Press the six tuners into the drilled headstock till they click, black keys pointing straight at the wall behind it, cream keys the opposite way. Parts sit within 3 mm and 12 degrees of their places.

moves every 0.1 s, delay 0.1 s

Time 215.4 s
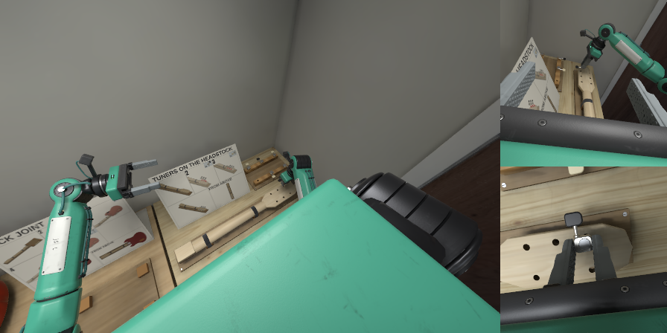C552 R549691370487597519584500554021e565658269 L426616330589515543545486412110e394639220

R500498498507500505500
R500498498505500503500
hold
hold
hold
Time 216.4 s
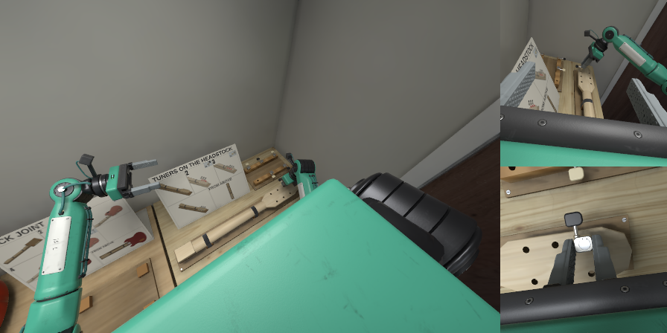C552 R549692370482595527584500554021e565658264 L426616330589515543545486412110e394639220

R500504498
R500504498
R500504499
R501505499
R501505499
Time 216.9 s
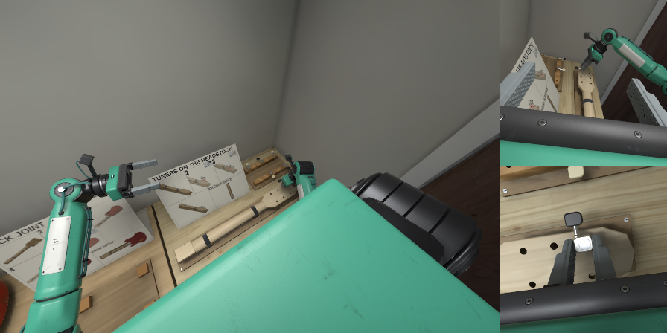C552 R549694370482595527584500554021e565658264 L426616330589515543545486412110e394639220

R500505499
R500504499
R500504499
R500505499
R500504499
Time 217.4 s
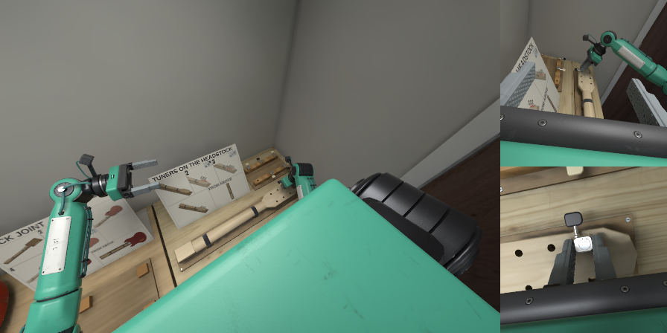C552 R549697370482595527584500554021e564658263 L426616330589515543545486412110e394639220

hold
R500499499
hold
hold
hold
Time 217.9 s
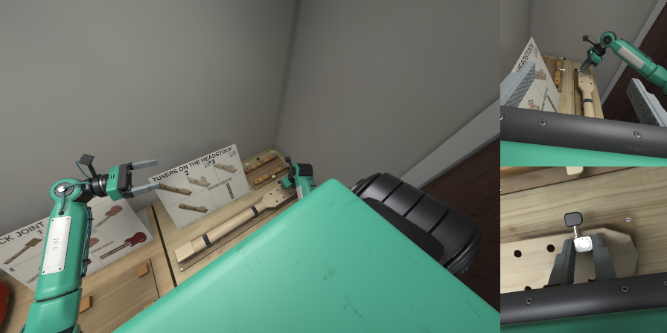C552 R549698370482595527584500554021e564658263 L426616330589515543545486412110e394639220

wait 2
R501504499
R501508499
R501509499
hold
R500503500
R500498500
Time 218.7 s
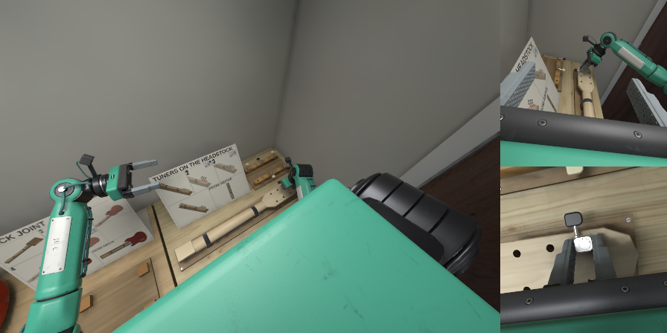C552 R549698371482594529584500554021e564658263 L426616331589514543545486412110e394639221

R500497500
hold
hold
hold
R500498500500501500514
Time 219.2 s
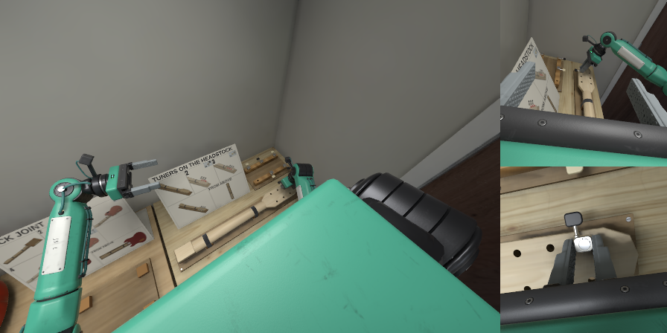C552 R549698370482595527584500554021e564658263 L426616330589515543545486412110e394639220

hold
R500497500
R501496499
R499488502501500501500
R496482507502500501500
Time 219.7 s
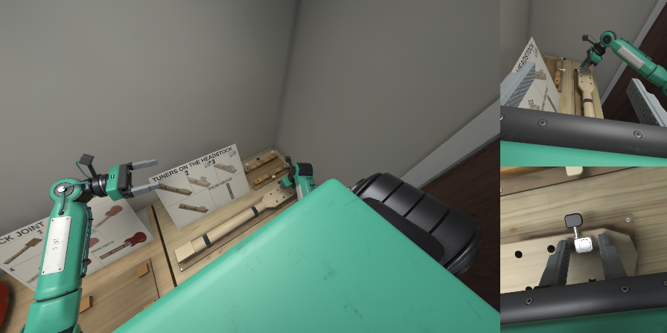C552 R549697370483595527584500554035e564658263 L426616330589515543545486412110e394639220

R488485521504500503500e495501518
R479492535507500505500e490501526
R475496543508500505500e486500529
R474498544509500505500e484499529
R474499544509500505500e483498529
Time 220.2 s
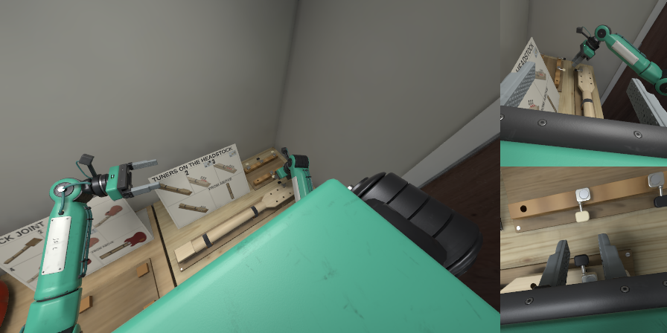C552 R541691384477591535584501554035e559659273 L426616330589515543545486412110e394639220

R474499543509500505500e484497529
R475498543509500506500
R475499543509500506500
R475503542509500505500
R477508537509500504500
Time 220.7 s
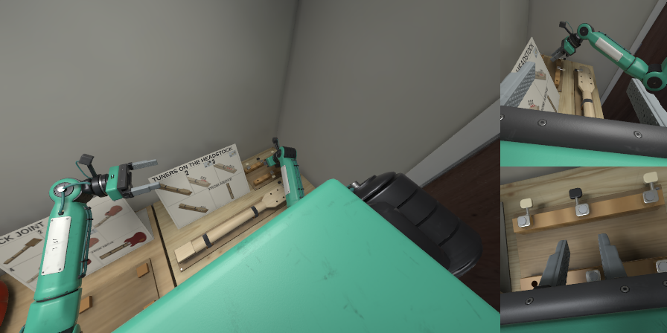C552 R527691409468581549584501554035e551657289 L426616330589515543545486412110e394639220

R485515523506500503500
R493518510503500502500e499497509
R499513501
hold
hold
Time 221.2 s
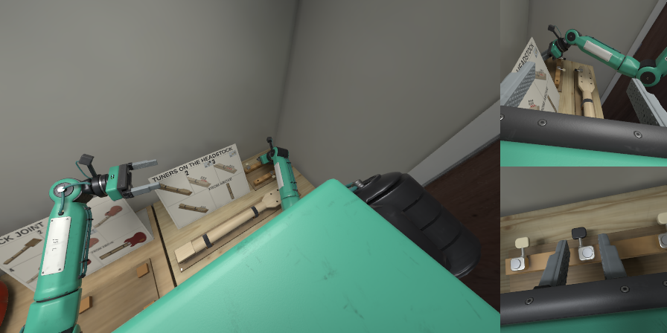C552 R520698420464575556584500554035e548654296 L426616330589515543545486412110e394639220

hold
R499507500
R498514500
R499513499
R500508499
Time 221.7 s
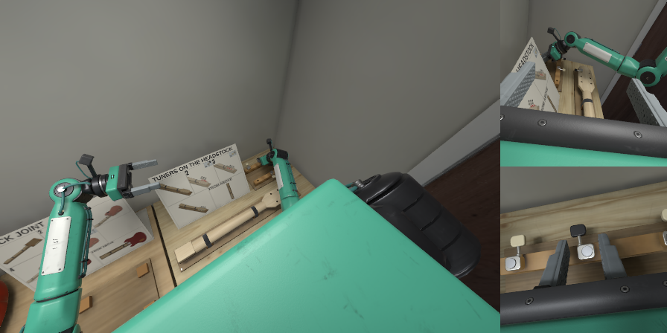C552 R520702420464575556584500554035e547654297 L426616330589515543545486412110e394639220

R500503499
hold
hold
R501499499500500499465
hold
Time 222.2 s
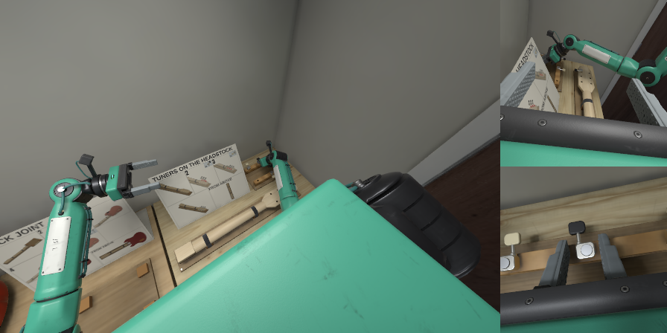C552 R519704420464575556584500554035e547654297 L426616330589515543545486412110e394639220

R500498499500500500500
hold
hold
hold
R500488499
R500475498
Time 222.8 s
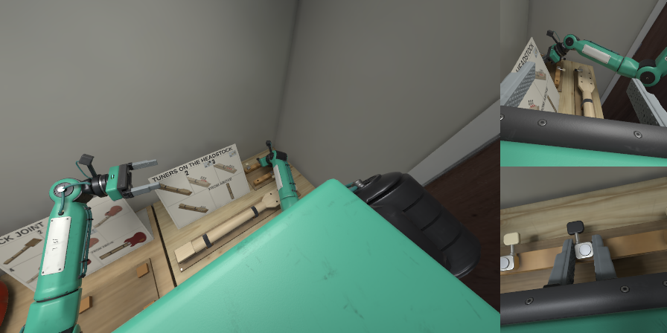C552 R520704420465575556584500554021e547654297 L426616330589515543545486412110e394639220

R502463495
R504458490e503502494
R508466476e508505482
R513480461e510508467
R516492453e510509459
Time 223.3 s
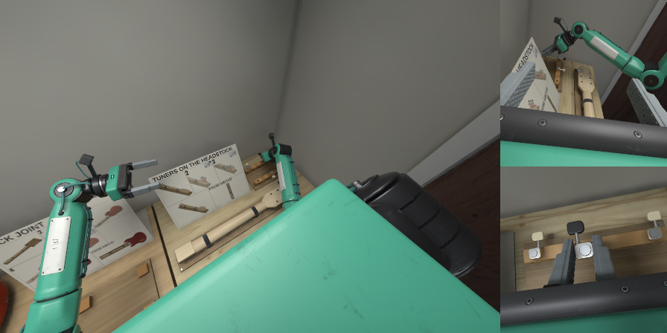C552 R522686413465575556584500554021e548656292 L426616330589515543545486412110e394639220

R517498452e510507456
R516500452e510505456
R516500452e511502455
R517501451e511500454
R517501451e510497453
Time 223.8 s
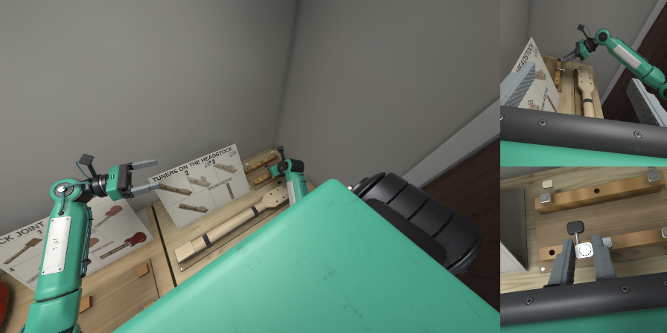C552 R531685387465575556584500554021e554659267 L426616330589515543545486412110e394639220

R517501452e510495454
R515502455e509492457
R510510468e506493469
R506516484
R503512494
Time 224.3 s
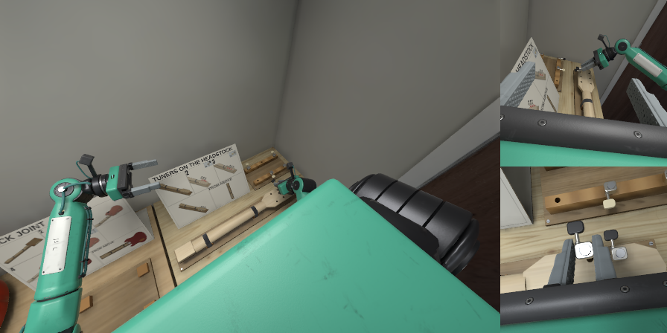C552 R538688366464575556584500554021e559656244 L426616330589515543545486412110e394639221

hold
hold
R500499499
hold
R500501500
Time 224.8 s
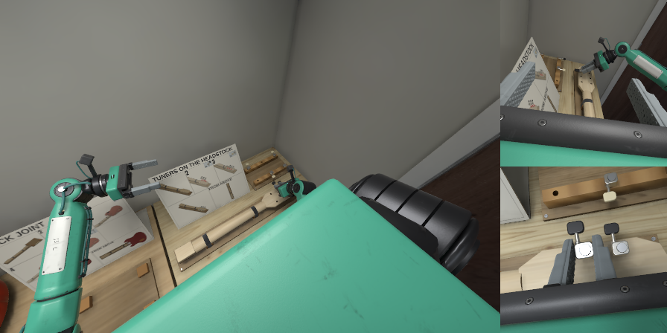C552 R538690365464575556584500554021e559656242 L426616330589515543545486412110e394639220

R500503500
R500504500
R500505499
R500505499
R501504499
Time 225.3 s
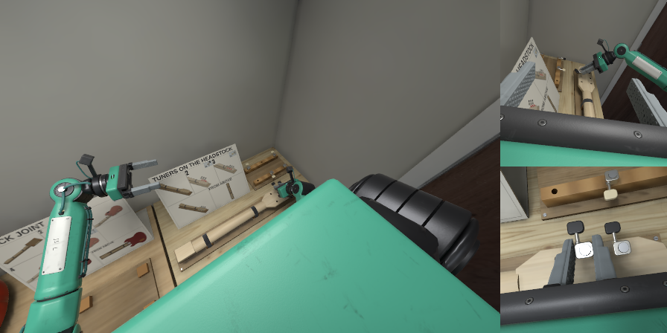C552 R538693366464575556584500554021e559656242 L426616330589515543545486412110e394639220

R501504499
R501505499
R500505499
R500504499
R501504499
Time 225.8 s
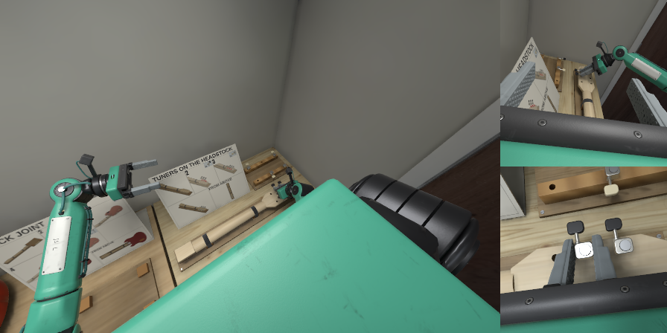C552 R538696366464575556584500554021e559656242 L426616330589515543545486412110e394639220

R501505499
R500506499
R500505499
hold
hold
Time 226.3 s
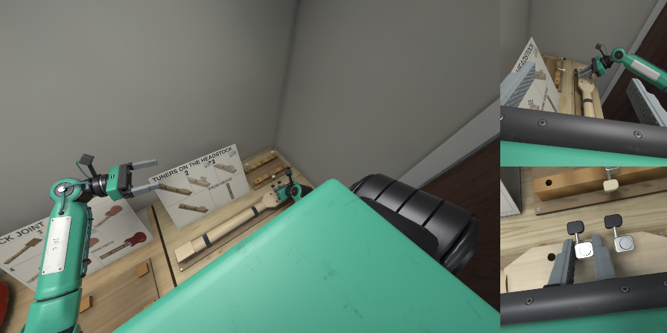C552 R538698366464575556584500554021e559656242 L426616330589515543545486412110e394639220

R500504499
R500508499
R500509499
hold
R499503499
R499498499
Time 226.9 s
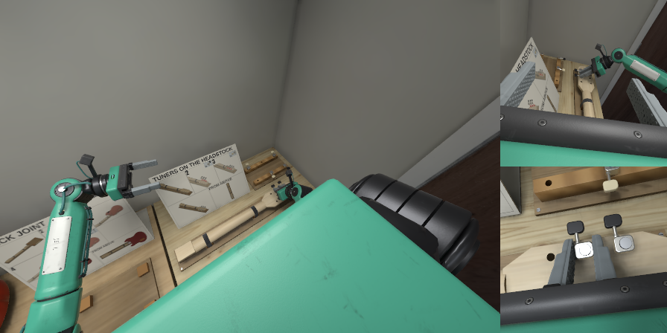C552 R538699367464574557584500554021e559656243 L426616331589515543545486412110e394639221

R499497498
hold
hold
hold
R499498499500500500514
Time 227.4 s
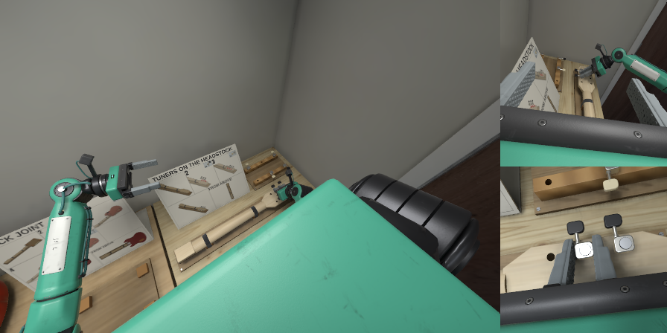C552 R538699365464575556584500554021e558656241 L426616330589515543545486412110e393639220

hold
hold
R501496499
R502488501e503501503
R503482506499500499500e504502509
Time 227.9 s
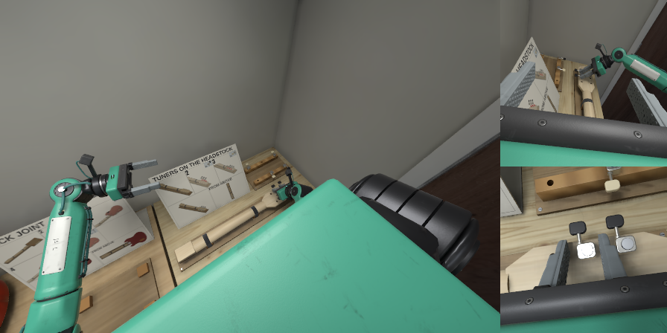C552 R538698366464575556584500554035e559656242 L426616330589515543545486412110e394639220

R508484519495500497500e505506529
R513489533492500495500e507508548
R516494541491500494500e508507558
R517498542491500494500e509503560
R517499541491500495500e509499560
